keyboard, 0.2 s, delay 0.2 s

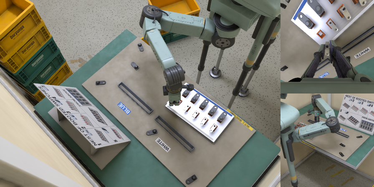R 56 1276 576, 2 100 0, 5 0 -100, 14. Base. Camera 1376, -7 90 44, 100 8 0

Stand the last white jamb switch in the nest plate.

> d4 w4 q8 x7
